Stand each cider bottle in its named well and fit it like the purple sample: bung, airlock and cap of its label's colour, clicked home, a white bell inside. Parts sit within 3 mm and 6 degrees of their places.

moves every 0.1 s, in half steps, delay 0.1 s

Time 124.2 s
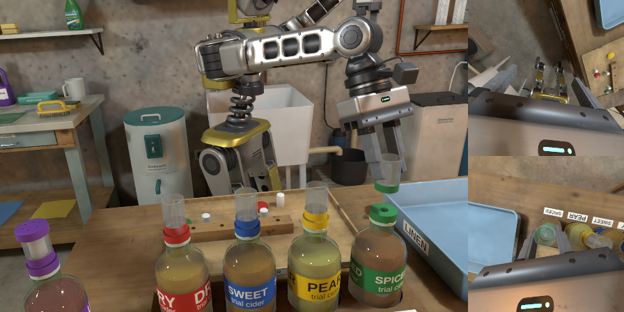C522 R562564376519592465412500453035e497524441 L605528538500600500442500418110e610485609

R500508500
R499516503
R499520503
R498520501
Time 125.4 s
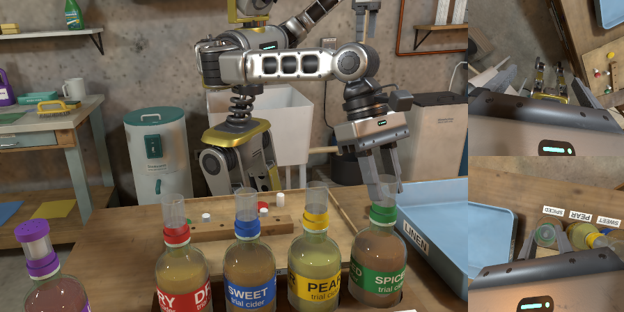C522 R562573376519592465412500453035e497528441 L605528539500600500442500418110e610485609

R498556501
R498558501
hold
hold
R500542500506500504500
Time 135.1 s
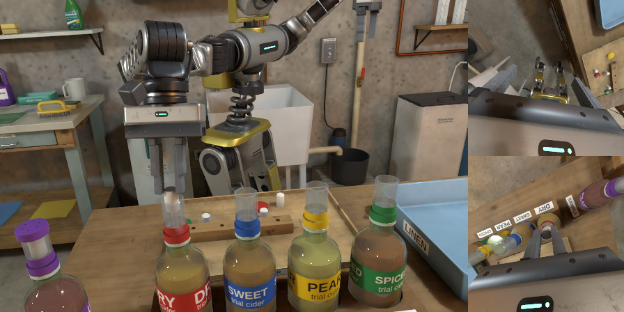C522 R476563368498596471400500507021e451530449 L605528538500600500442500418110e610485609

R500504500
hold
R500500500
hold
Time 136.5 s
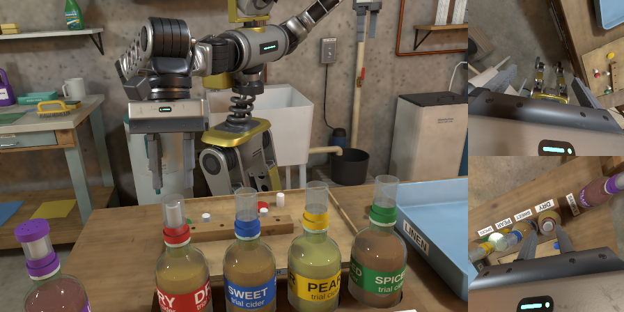C522 R478561372498596470400500507037e449529450 L605528538500600500442500418110e610485609

R551542596e450496535
R554554603502496499500e457500532
R555560605
R555564605502496499500
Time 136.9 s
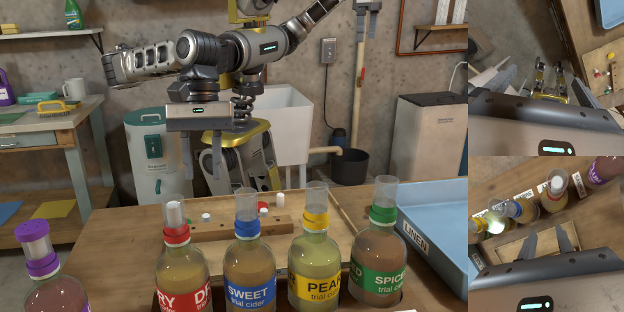C522 R488569391498595470400500505037e438529458 L605528538500600500442500418110e610485609

R555568605502496499500
R556570602502496499500
R555572600502496499500
R552574599502496499500
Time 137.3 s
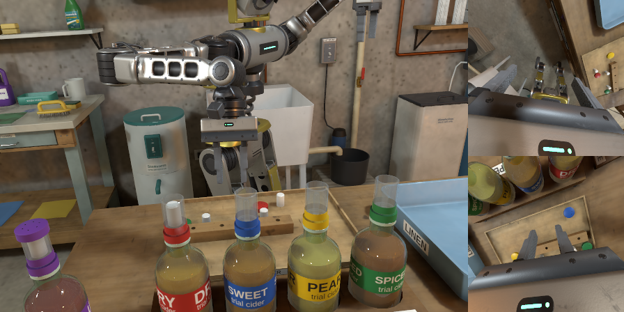C522 R500584414499595470400500503037e435527461 L605528538500600500442500418110e610485609

R552576599502496499500
R550576594500496500500
R546574585500496500500
R537568569
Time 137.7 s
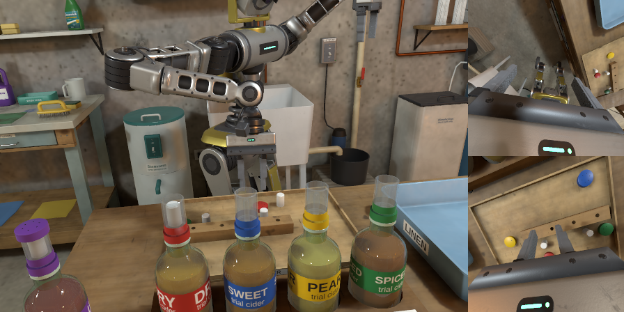C522 R511600436500595470400500500037e441529455 L605528538500600500442500418110e610485609

R526560550
R515548529
R506534513
R502520504
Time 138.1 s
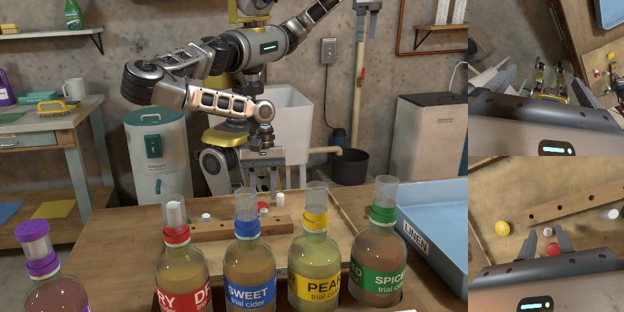C522 R517614448500595470400500499037e451536449 L605528538500600500442500418110e610485609

R500510500
hold
hold
hold
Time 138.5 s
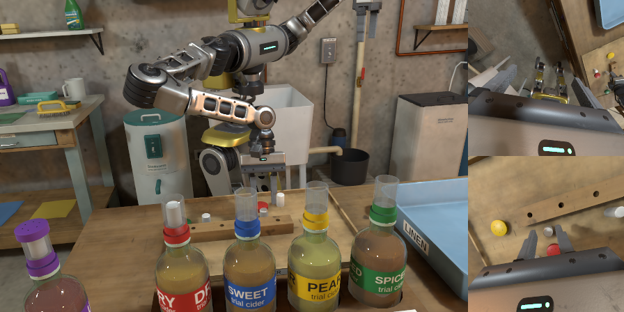C522 R517617448500596470400500499037e452537449 L605528538500600500442500418110e610485609

R498514501
R499528503
R499528503
R500520500
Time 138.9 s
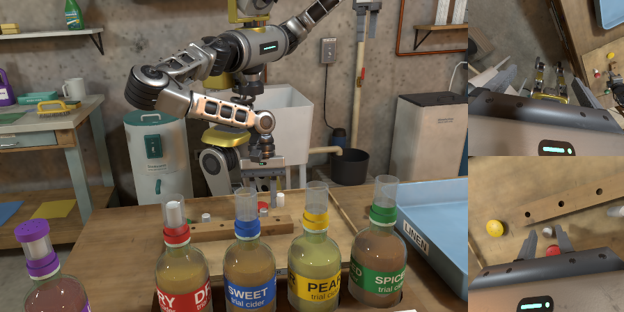C522 R517621449500596471400500499037e453538448 L605528538500600500442500418110e610485609

R500512500
hold
hold
R500500500500500500479
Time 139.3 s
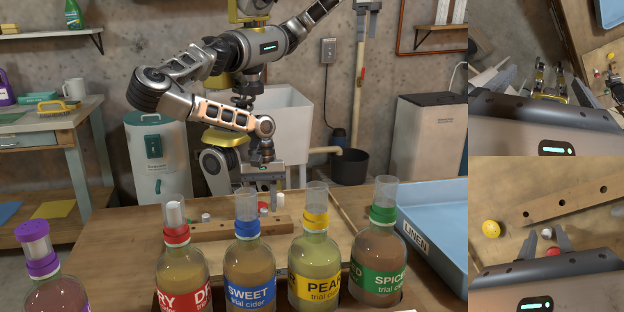C522 R517623449500596470400500499037e454539448 L605528538500600500442500418110e610485609

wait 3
R500500500500500500493
hold
hold
R500478500
R499454498
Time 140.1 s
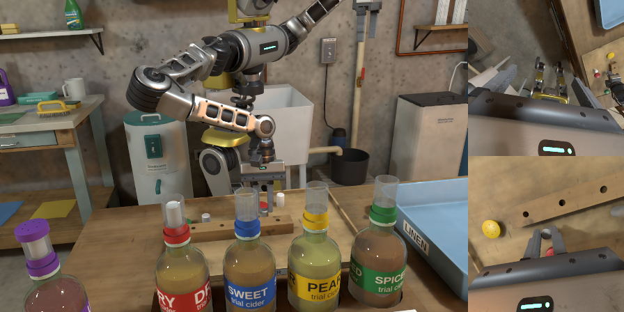C522 R517623449500596470400500499021e454539448 L605528538500600500442500418110e610485609

R501434488500498500500
R507422475
R509418455500496500500
R512420438500494500500
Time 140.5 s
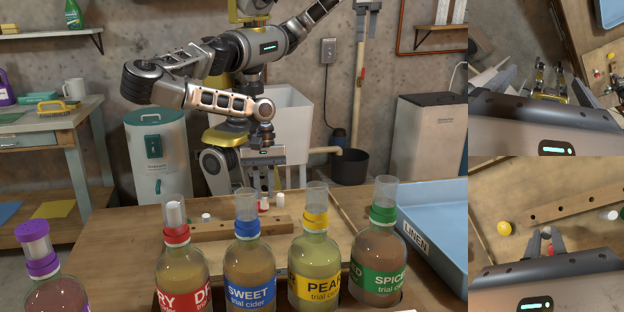C522 R518609446501596470400500498021e450534450 L605528538500600500442500418110e610485609

R514424428500492500500
R515426426500490500500
R515428424500488500500
R516432421500488500500
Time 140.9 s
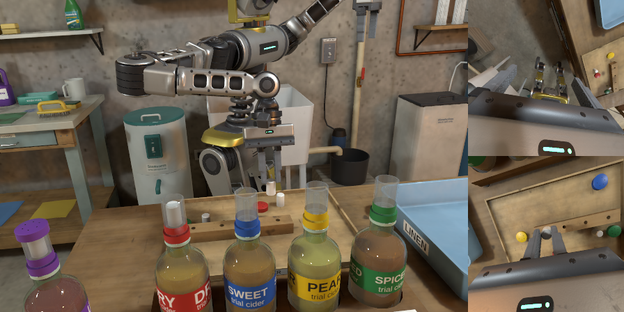C522 R521592431502596471400500492021e448531451 L605528538500600500442500418110e610485609

R518434420498488501500
R517434418498490501500
R517436418500490500500e534492483 Le501500502
R517436418499488498500
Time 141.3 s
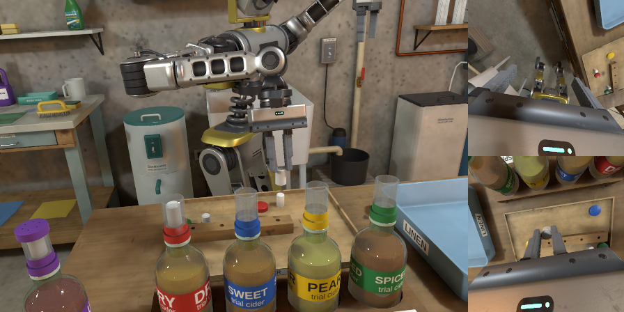C522 R525576413505596471401500483021e453532448 L605528538500600500442500418110e610485609

R518436416497488499500
R518440416498490501500
R517442414498490501500
R516446412498490501500
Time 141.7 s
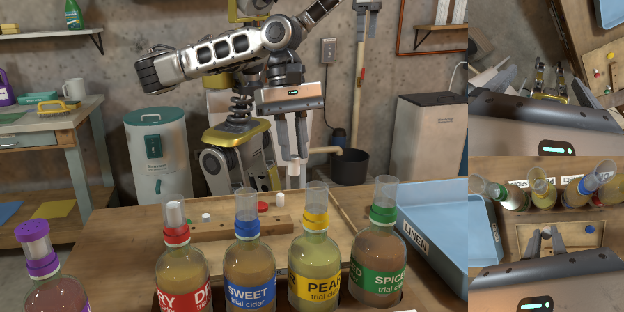C522 R529563395508596472403500475021e463529444 L605528538500600500442500418110e610485609

R515456419498494501500
R515466430497496499500
R512488447
R506506463
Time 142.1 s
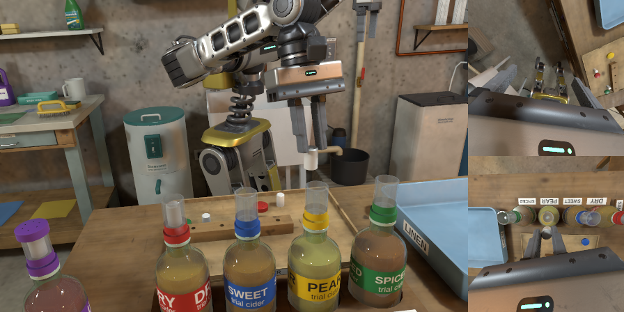C522 R532552378510596473405501469021e479525440 L605528538500600500442500418110e610485609

R502514480
R499516494
R500510500
R500504500
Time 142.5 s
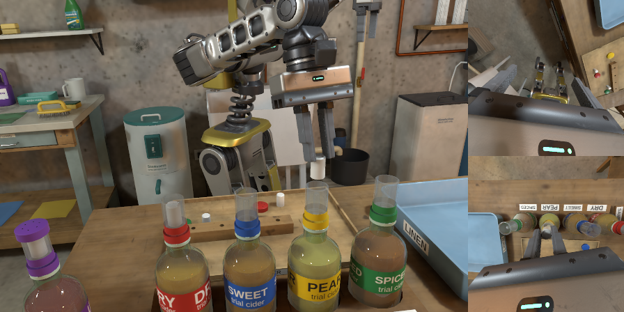C522 R533555373510596472405500469021e483525440 L605528538500600500442500418110e610485609

hold
hold
hold
R501512502501500502500
R501524502
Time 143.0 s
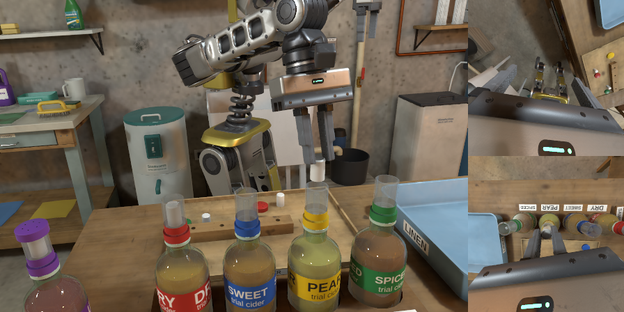C522 R533555373510596472405501469021e483525440 L605528538500600500442500418110e610485609

R500534500
R500538500
R500530500
R500518500
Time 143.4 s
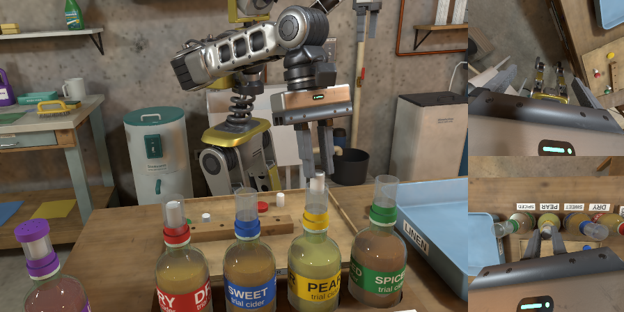C522 R533562373509596472405500469021e482528440 L605528538500600500442500418110e610485609

R500510500
hold
hold
hold
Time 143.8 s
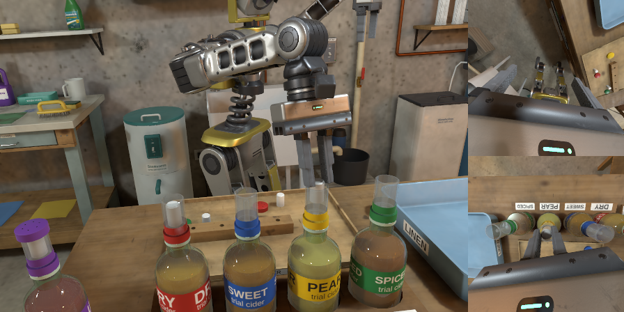C522 R533565373509596472405500469021e481529440 L605528538500600500442500418110e610485609

R500500500498500501516
hold
R500500500500500500500
hold
R498492505
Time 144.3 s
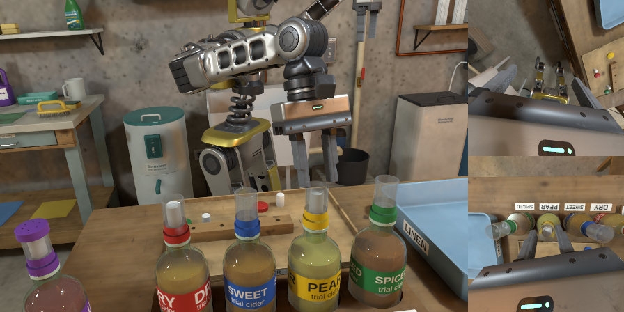C522 R533565373509596472405499469037e481529440 L605528538500600500442500418110e610485609

R492478512
R478480529
R462498552500502500500
R446522572503506501500
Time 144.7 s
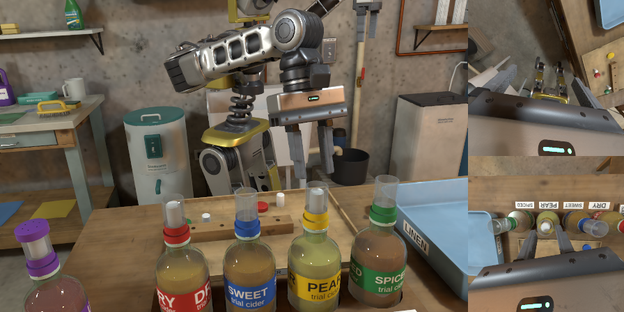C522 R531562376509595472405500469037e477529441 L605528538500600500442500418110e610485609

R435542587504510500500
R431554596504512500500
R430560598507512501500
R430566598507512501500
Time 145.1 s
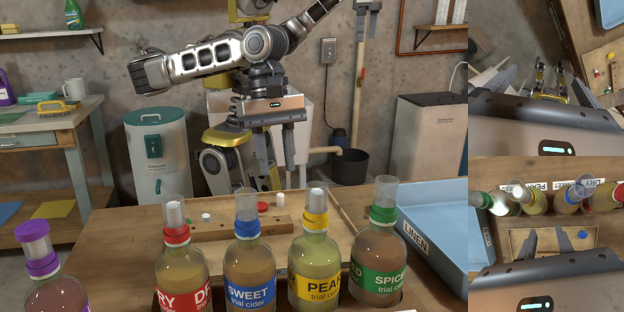C522 R517569394507596472403500475037e454531447 L605528538500600500442500418110e610485609

R431568596506514499500e415490559
R432570595506514499500e427492563
R434572594507514501500
R434574594505512502500
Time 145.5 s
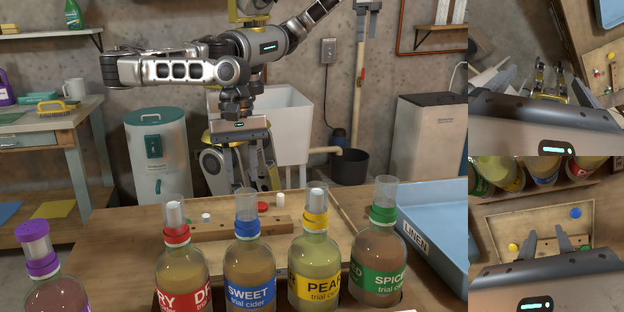C522 R502584415504597475401500485037e435529461 L605528538500600500442500418110e610485609

R435574592504512500500
R437576586506512499500
R443576579504510500500e470486550
R454570564503508501500
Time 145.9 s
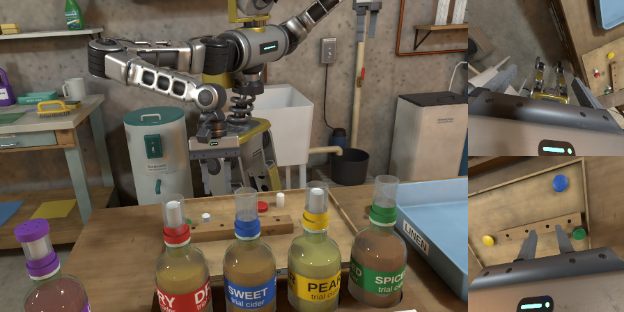C522 R488601435501598479400500495037e424523474 L605528538500600500442500418110e610485609

R467558545
R480546529
R490534513502500499500
R499522503
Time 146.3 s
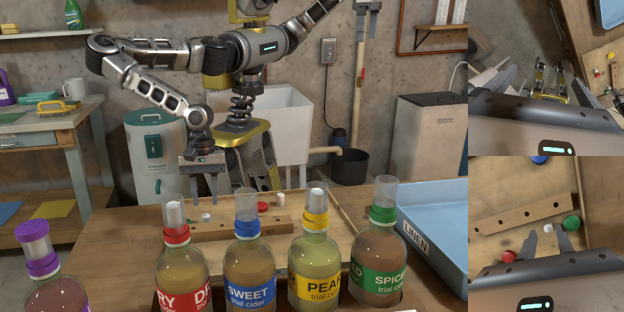C522 R480614446500598480400500498037e422522479 L605528538500600500442500418110e610485609

R500510500
R499504498
hold
hold
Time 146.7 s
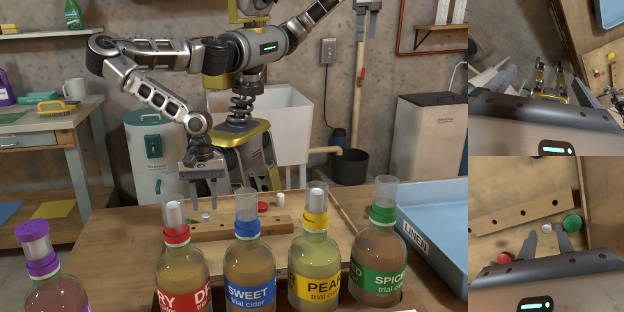C522 R479617446500598480400500498037e423523477 L605528538500600500442500418110e610485609

hold
R499512498
R498526496
R499528498
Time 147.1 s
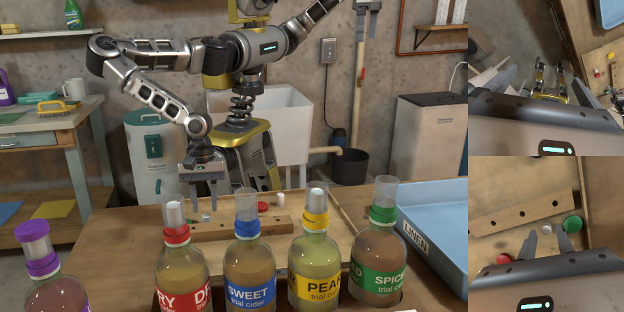C522 R479619446501598480400500498037e423523477 L605528538500600500442500418110e610485609

R500520500
R500512500
hold
hold
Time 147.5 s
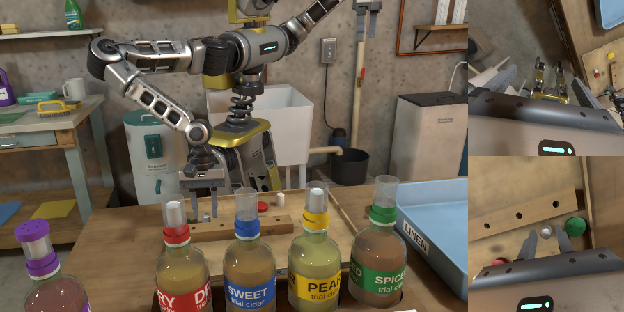C522 R479623446500598480400500498037e425524474 L605528538500600500442500418110e610485609

R500500500500500500479
hold
hold
hold
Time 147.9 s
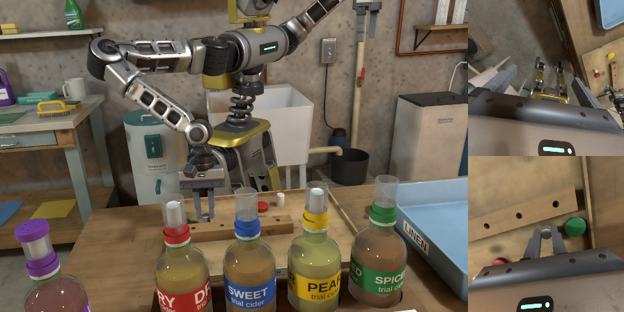C522 R479623446500598480400500498021e425524474 L605528538500600500442500418110e610485609

hold
R500500500500500500493
hold
R500500500500500500504
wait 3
R502480499
R503456492
R507436475
R513426459e493498514
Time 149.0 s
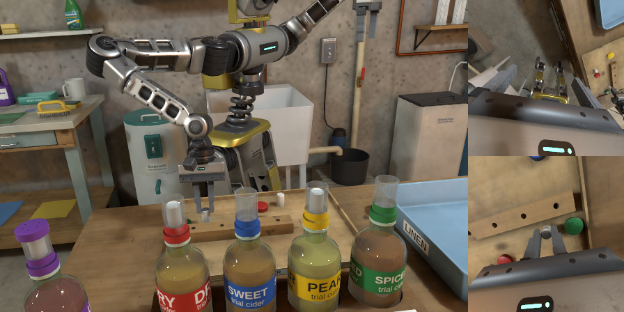C522 R480616444500598480400500498021e424523476 L605528538500600500442500418110e610485609

R519422444500498500500e495506504
R521424434500496500500e507508486
R524426430500496500500e515510474
R525428428498496501500e519510468
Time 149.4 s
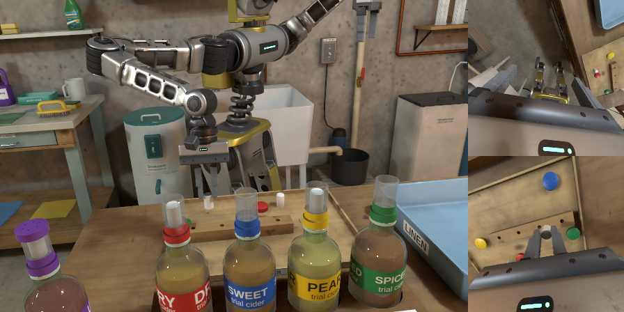C522 R484599432501598481400500496021e423523477 L605528538500600500442500418110e610485609

R524430426498496501500e526516460
R524430426500496500500
R524430424500496500500
R525434423
